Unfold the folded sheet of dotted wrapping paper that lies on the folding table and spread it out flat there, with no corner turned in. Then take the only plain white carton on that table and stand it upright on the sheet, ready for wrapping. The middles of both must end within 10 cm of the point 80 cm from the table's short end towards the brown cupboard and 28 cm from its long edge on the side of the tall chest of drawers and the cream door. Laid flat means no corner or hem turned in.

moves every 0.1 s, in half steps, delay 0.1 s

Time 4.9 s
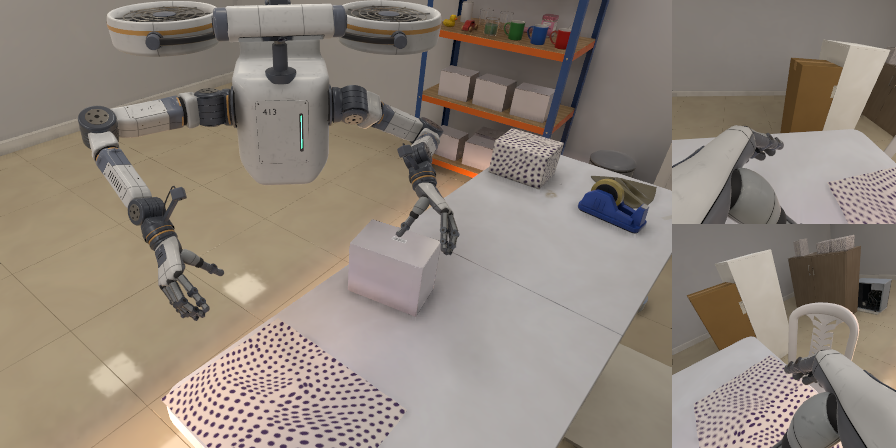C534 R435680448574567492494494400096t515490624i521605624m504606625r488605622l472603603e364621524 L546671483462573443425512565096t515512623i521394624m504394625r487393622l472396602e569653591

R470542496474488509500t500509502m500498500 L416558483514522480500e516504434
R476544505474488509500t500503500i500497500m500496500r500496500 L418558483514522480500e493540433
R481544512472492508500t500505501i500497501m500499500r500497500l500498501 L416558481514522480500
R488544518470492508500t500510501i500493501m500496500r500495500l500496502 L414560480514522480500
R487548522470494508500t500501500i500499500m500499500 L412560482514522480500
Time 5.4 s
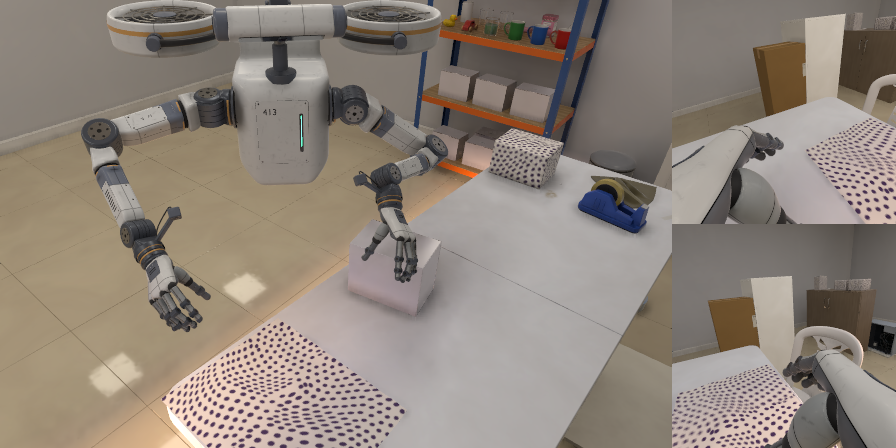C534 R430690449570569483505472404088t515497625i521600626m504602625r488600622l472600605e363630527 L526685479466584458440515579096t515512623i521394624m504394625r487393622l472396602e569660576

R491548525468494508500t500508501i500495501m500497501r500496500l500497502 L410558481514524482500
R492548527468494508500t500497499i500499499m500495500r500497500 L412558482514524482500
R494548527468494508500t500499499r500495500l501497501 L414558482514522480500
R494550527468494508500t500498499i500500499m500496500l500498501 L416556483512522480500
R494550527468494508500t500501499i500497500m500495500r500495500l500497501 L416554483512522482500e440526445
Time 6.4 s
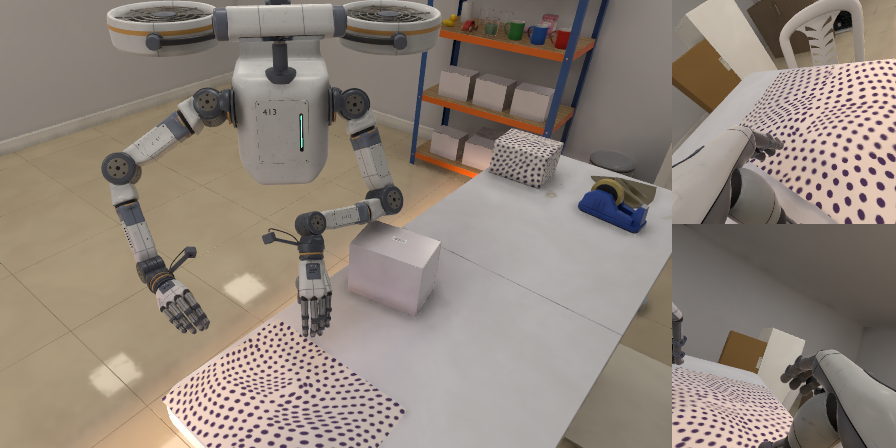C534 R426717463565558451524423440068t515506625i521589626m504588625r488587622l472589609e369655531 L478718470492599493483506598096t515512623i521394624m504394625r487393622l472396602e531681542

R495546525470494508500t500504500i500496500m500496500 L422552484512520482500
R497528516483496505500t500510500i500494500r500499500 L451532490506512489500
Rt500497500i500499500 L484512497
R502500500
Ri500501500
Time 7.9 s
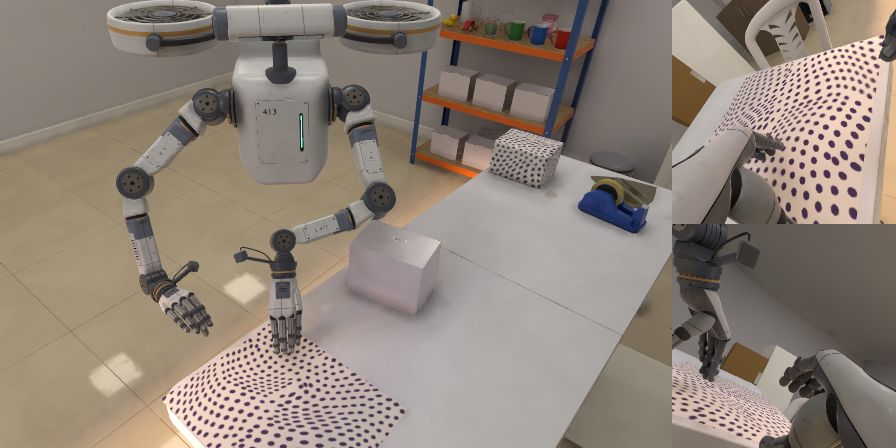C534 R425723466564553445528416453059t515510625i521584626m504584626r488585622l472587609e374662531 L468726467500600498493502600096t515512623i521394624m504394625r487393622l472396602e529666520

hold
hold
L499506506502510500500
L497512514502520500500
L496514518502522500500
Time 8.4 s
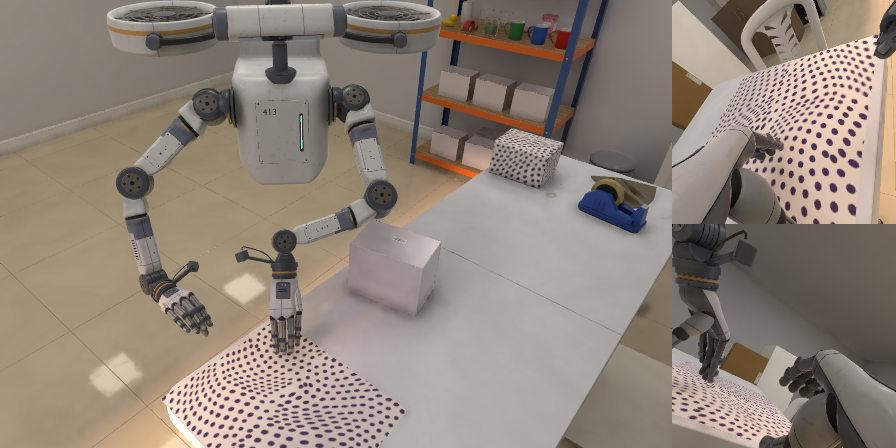C534 R425723466564553445528416453059t515510625i521584626m504584626r488585622l472587609e374662531 L468727469500600499500501600096t515512623i521394624m504394625r487393622l472396602e530665520

L497512516502522500500
L497512516502524500500
L497512514502524500500e516492499
L498508508500514500500e511492498
L499502504
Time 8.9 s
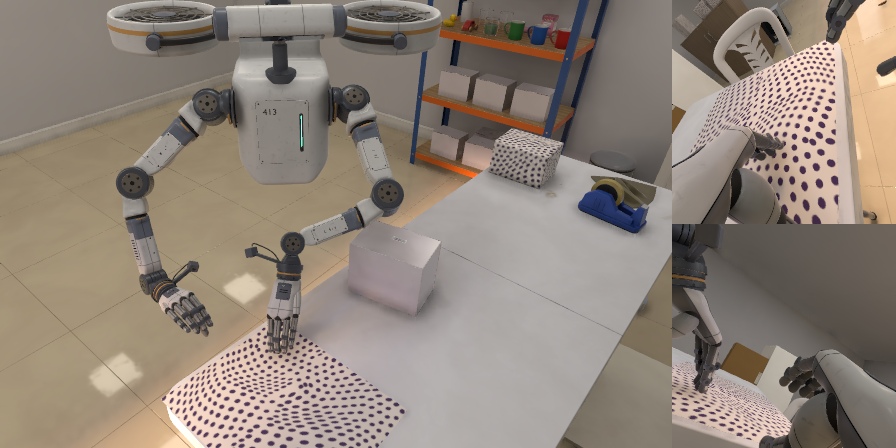C534 R425723466564553445528416453059t515510625i521584626m504584626r488585622l472587609e374662531 L467730472500600501519499598096t515512623i521394624m504394625r487393622l472396602e534664521

hold
hold
L500506498
L500510500
L500510500
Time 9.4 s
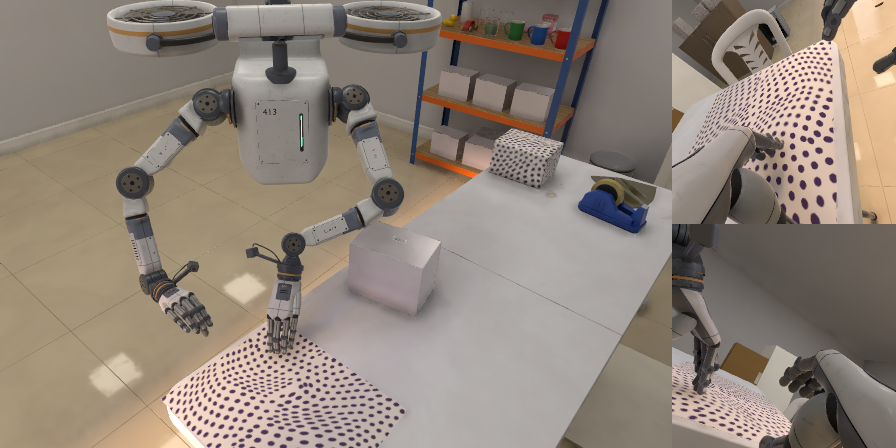C534 R425723466564553445528416453059t515510625i521584626m504584626r488585622l472587609e374662531 L467731473500600500519500598096t515512623i521394624m504394625r487393622l472396602e534664521

L500510500
hold
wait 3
L500502498t500499500m500501500r500504500l500503502
Lt500495502i500503501m500502501r500506500l500504502
L499502496t500497501m500503500r500503500l500502501
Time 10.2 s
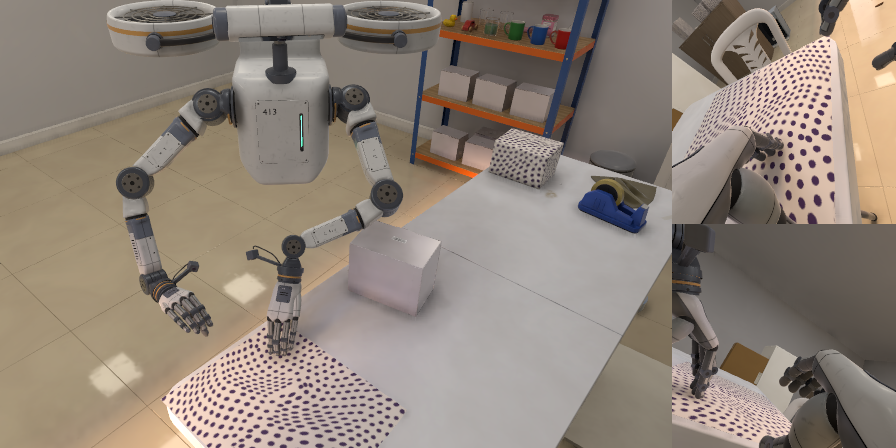C534 R425723466564553445528416453059t515510625i521584626m504584626r488585622l472587609e374662531 L467732472500600500519500598096t515511623i521395624m504394625r488397622l472398604e533665521

L499502496t500497501i500504501m500505500r500502500l500501501
L499502496t500494501i500501500m500501500r500502500l500501501
L499502496t500497500i500503500m500505500l500501500
L499502496t500498501i500502501m500502501r500505500l500504502
L499502496t500494501i500505501m500504501r500505500l500504502
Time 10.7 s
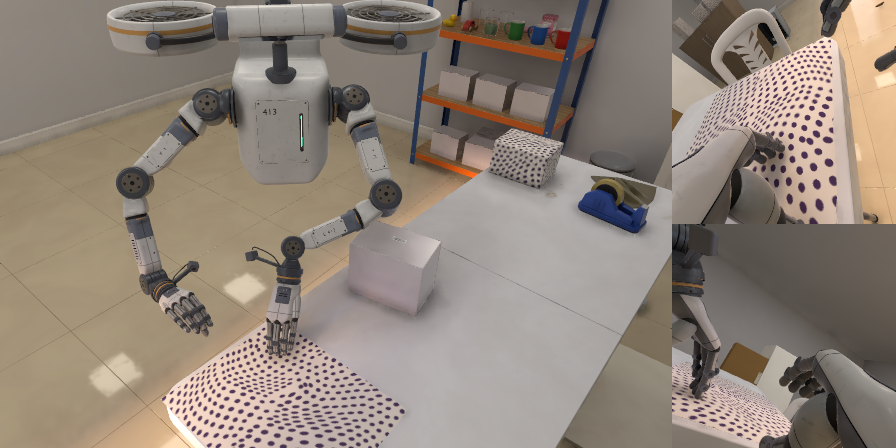C534 R425723466564553445528416453059t515510625i521584626m504584626r488585622l472587609e374662531 L466732471500600500519500598091t515505625i521400626m504399625r488401622l472401605e532665521

L499502496t500492502i500506501m500504501r500505500
L501502496
L501502496
L501502496t500498500
L498502498502500500500
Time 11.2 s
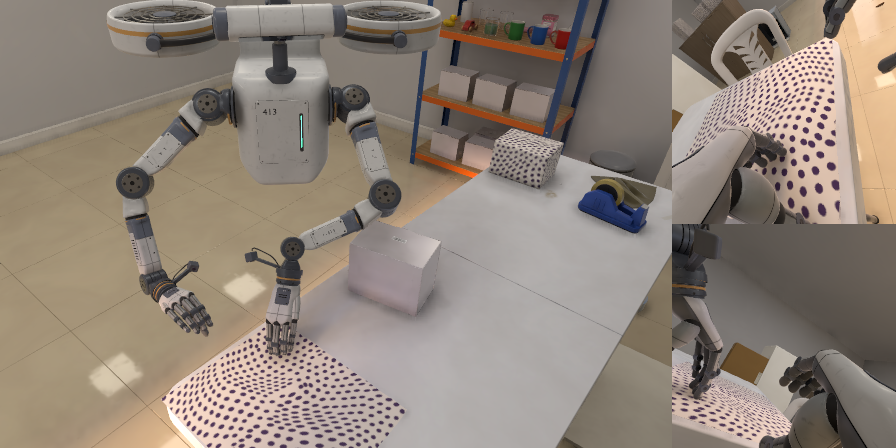C534 R425723466564553445528416453059t515510625i521584626m504584626r488585622l472587609e374662531 L466732470500600500519500598079t515498627i521405627m504402626r488405622l472404607e532665521

hold
L500504500t500499500r500501500l500501500
Li500501500
hold
L500504500
L500504498m500501500
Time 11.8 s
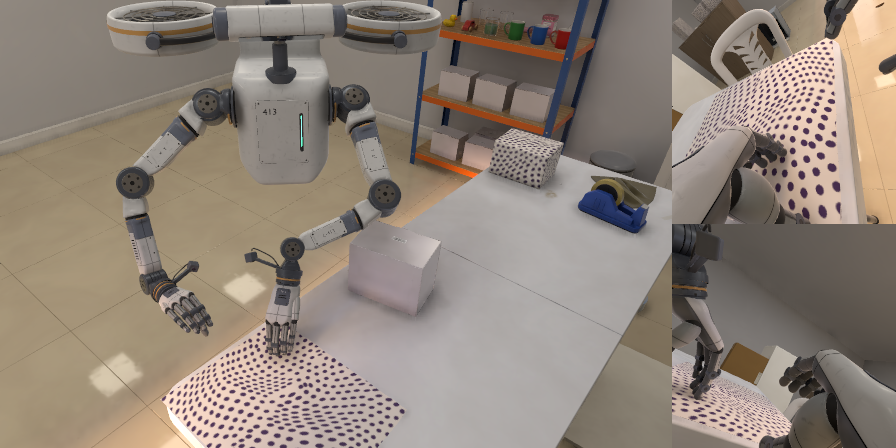C534 R425723466564553445528416453059t515510625i521584626m504584626r488585622l472587609e374662531 L466732470500600500519500598076t515496626i521406627m504404625r488406622l472405607e532665521

hold
L500504498t500499500
L501504496r500501500l500501501
L499504496
hold
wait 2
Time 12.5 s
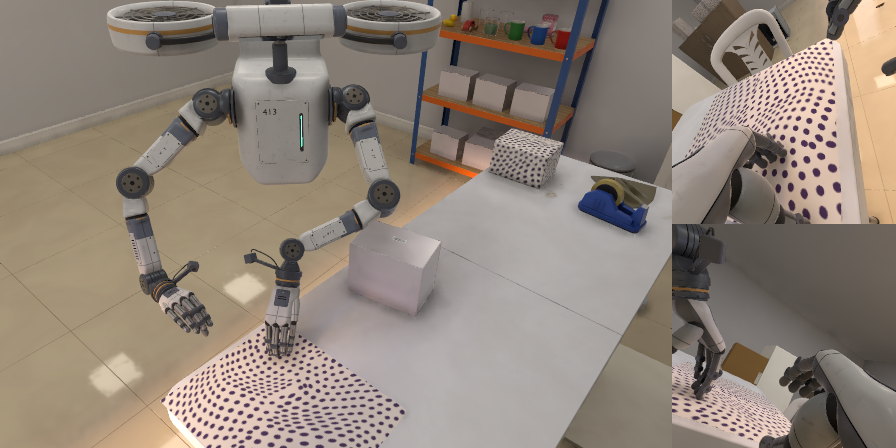C534 R425723466564553445528416453059t515510625i521584626m504584626r488585622l472587609e374662531 L466732469500600500519500598075t515496626i521407627m504404625r488407622l472406608e531664520

Lt500494500i500503500m500501500
Lt500489500i500505500m500503500
Li500505500
Lt500491499i500506500m500503500r500502500l500501500
Lt500493499i500506500m500504500r500503500l500502501
Lt500494499i500507500r500504500l500503501
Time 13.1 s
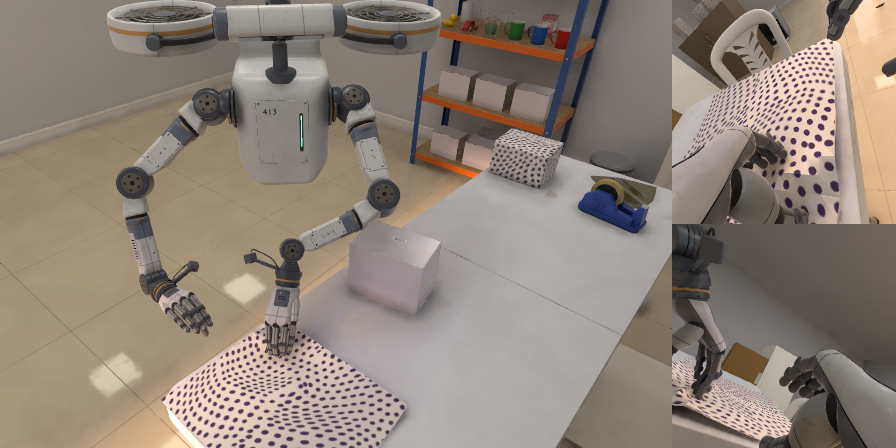C534 R425723466564553445528416453059t515510625i521584626m504584626r488585622l472587609e374662531 L466732469500600500519500598061t515485626i521410626m504408625r488409621l472407608e531664520

L502506502t500493499i500509500m500506500r500506500l500505501
Lt500496498i500509499m500507499r500508500l500508501
Lt500498499m500507500r500510500l500509500
Li500507499m500506500r500510500l500508500
Lt500501500r500508500l500506500
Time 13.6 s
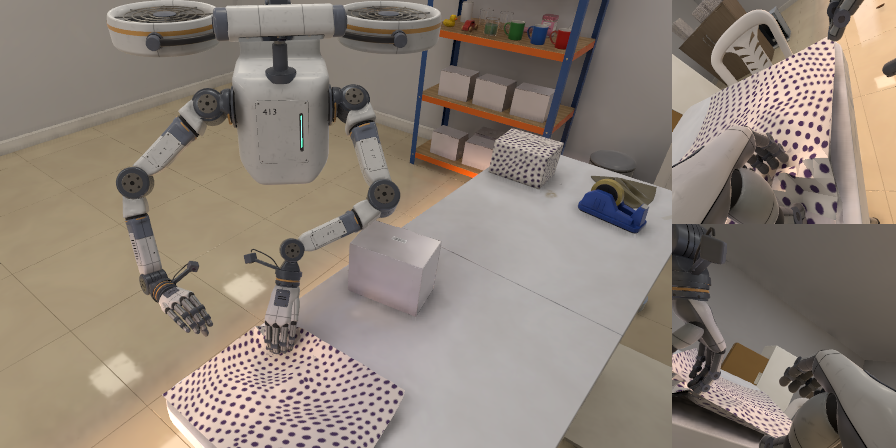C534 R425723466564553445528416453059t515510625i521584626m504584626r488585622l472587609e374662531 L466732469500600500519500598050t515482624i521417625m504418625r488420622l472419609e531664520

Li500505500m500503500r500505500l500504500
Lt500501500r500504500
hold
Ll500501500
hold
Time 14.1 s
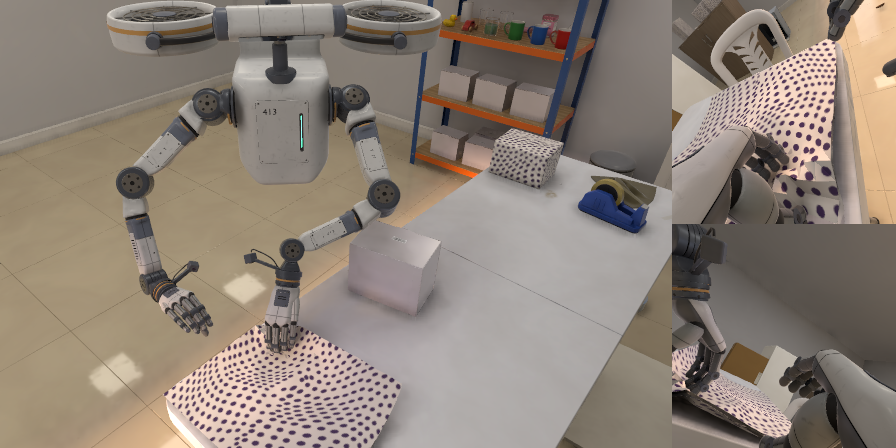C534 R425723466564553445528416453059t515510625i521584626m504584626r488585622l472587609e374662531 L466732469500600500519500598050t515484624i521419625m504420625r488425622l472423609e531664520

Lt499500500
hold
Li500502500
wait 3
L501506504t500501500i500501500m500499500r499500500l500499500
L503506507t500503500i500499500m500498500r500496500l500496501
L502506509t500515500i500487500m500486500r500484501l500482498
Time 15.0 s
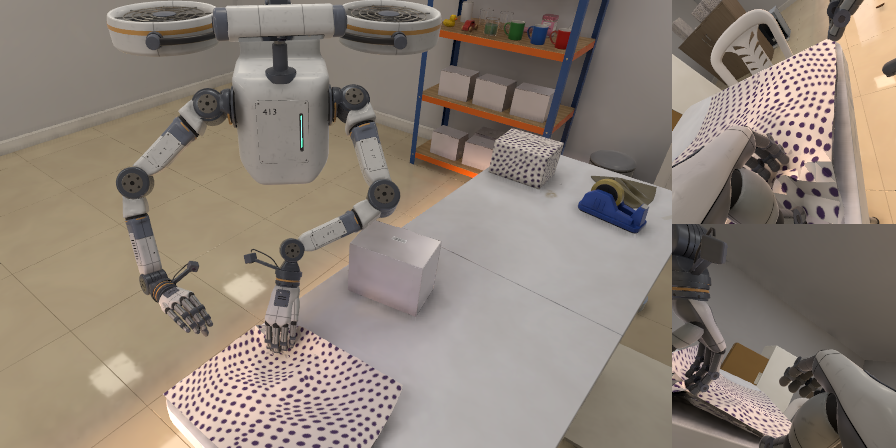C534 R425723466564553445528416453059t515510625i521584626m504584626r488585622l472587609e374662531 L466732469500600500519500598051t515486624i521419625m504420625r487425622l472423609e531664520

Lt500506500i500496500m500495500r500490500l501491500
L503504505t500516500i500485500m500484500r500483500l500485496
L503504505i501486500m500483500r500487499l500490496
L501500504i501484499m501482500
L502496502i500497499m501488499
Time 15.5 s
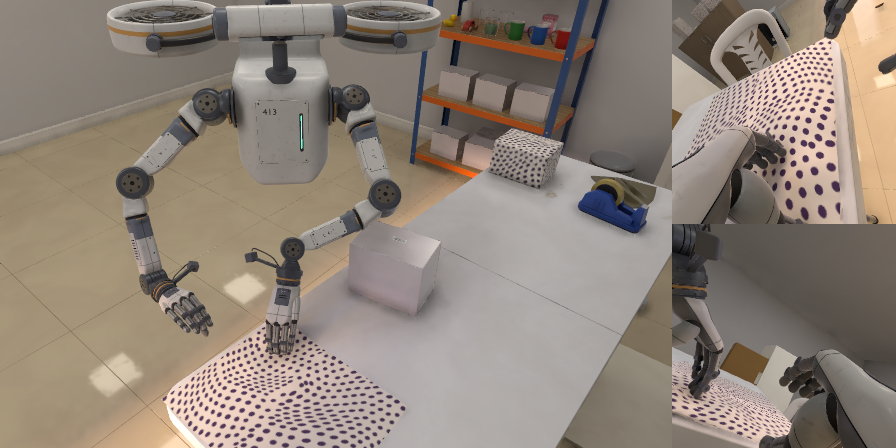C534 R425723466564553445528416453059t515510625i521584626m504584626r488585622l472587609e374662531 L466732470500600500519500598090t515504625i521399626m504401625r487402622l472402606e532665521

L502486502i500503500
L499476506t500502500i500502501m499500500r500497500l500496498
L495478513500496500500i500497499m499504501
L492486519500490500500t501505499i500492498m500502501r500495500l499495497
L488496526500486500500r500496500
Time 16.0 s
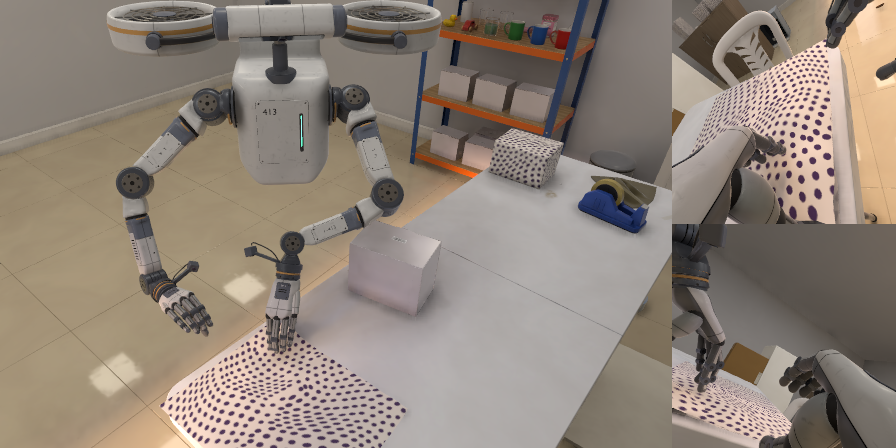C534 R425723466564553445528416453059t515510625i521584626m504584626r488585622l472587609e374662531 L466728473500600500517500598095t515508624i521401626m504395625r487398622l472399604e533664521

L486502530500484500500t500504499i500494498m500498500r500496500l500497498e485512505
L489508524500486500500i500496499e485510503
L492512517500492500500
hold
Ll499497498
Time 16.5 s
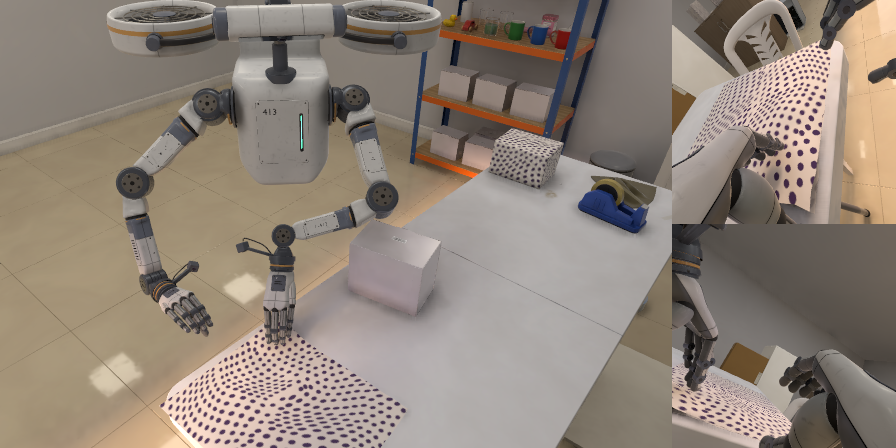C534 R425723466564553445528416453059t515510625i521584626m504584626r488585622l472587609e374662531 L463729479500600500506500600096t515512623i521395624m504394625r487393622l473399604e530667522

L500500500
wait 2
L505500485502504500500
L510498469502510500500
L514498462502512500500
L511500468502512500500
